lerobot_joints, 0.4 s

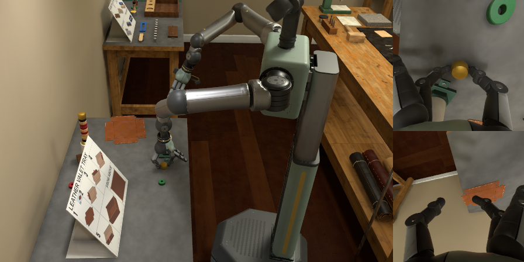R joints 101 55 -119 109 -51 -18 44, 587 -288 184, 41 4 -91, -9 100 0, 53, tips 0 -36 145, 23 103 129, 0 35 146, -23 101 131. L joints 85 17 -126 82 -53 1 13, 530 128 21, -1 1 -100, 80 60 0, 33, tips 0 29 145, 23 -103 129, 0 -22 147, -23 -102 129. Torso joints 813. Base. Camera 114 1545 1291, 15 -80 -59, -98 -21 4
{"right_j1.pos": 100.9, "right_j2.pos": 54.8, "right_j3.pos": -119.5, "right_j4.pos": 109.2, "right_j5.pos": -51.5, "right_j6.pos": -18.5, "right_j7.pos": 44.3, "right_grip.pos": 42, "right_thumb_x.pos": 0.0, "right_thumb_y.pos": -36.2, "right_thumb_z.pos": 144.7, "right_index_x.pos": 23.0, "right_index_y.pos": 102.9, "right_index_z.pos": 129.0, "right_middle_x.pos": 0.0, "right_middle_y.pos": 35.0, "right_middle_z.pos": 146.0, "right_ring_x.pos": -23.0, "right_ring_y.pos": 100.7, "right_ring_z.pos": 130.9, "left_j1.pos": 85.5, "left_j2.pos": 17.5, "left_j3.pos": -125.8, "left_j4.pos": 82.0, "left_j5.pos": -53.2, "left_j6.pos": 0.5, "left_j7.pos": 13.2, "left_grip.pos": 26, "left_thumb_x.pos": 0.0, "left_thumb_y.pos": 28.9, "left_thumb_z.pos": 144.9, "left_index_x.pos": 23.0, "left_index_y.pos": -102.8, "left_index_z.pos": 129.1, "left_middle_x.pos": 0.0, "left_middle_y.pos": -21.9, "left_middle_z.pos": 146.6, "left_ring_x.pos": -23.0, "left_ring_y.pos": -102.4, "left_ring_z.pos": 129.4, "t1.pos": 813.3, "forward.pos": 0.0, "left.pos": 0.0, "turn_left.pos": 0.0}

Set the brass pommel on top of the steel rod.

{"right_j1.pos": 100.9, "right_j2.pos": 54.8, "right_j3.pos": -119.5, "right_j4.pos": 109.3, "right_j5.pos": -51.5, "right_j6.pos": -18.5, "right_j7.pos": 44.3, "right_grip.pos": 43, "right_thumb_x.pos": 0.0, "right_thumb_y.pos": -36.2, "right_thumb_z.pos": 144.6, "right_index_x.pos": 23.0, "right_index_y.pos": 102.8, "right_index_z.pos": 129.1, "right_middle_x.pos": 0.0, "right_middle_y.pos": 35.3, "right_middle_z.pos": 146.1, "right_ring_x.pos": -23.0, "right_ring_y.pos": 103.6, "right_ring_z.pos": 129.0, "left_j1.pos": 85.9, "left_j2.pos": 17.8, "left_j3.pos": -125.5, "left_j4.pos": 82.6, "left_j5.pos": -53.6, "left_j6.pos": 0.5, "left_j7.pos": 13.7, "left_grip.pos": 11, "left_thumb_x.pos": 0.0, "left_thumb_y.pos": 3.2, "left_thumb_z.pos": 134.8, "left_index_x.pos": 23.0, "left_index_y.pos": -92.7, "left_index_z.pos": 137.1, "left_middle_x.pos": 0.0, "left_middle_y.pos": 13.8, "left_middle_z.pos": 127.7, "left_ring_x.pos": -23.0, "left_ring_y.pos": -92.7, "left_ring_z.pos": 137.3, "t1.pos": 813.4, "forward.pos": 0.0, "left.pos": 0.1, "turn_left.pos": 0.0}
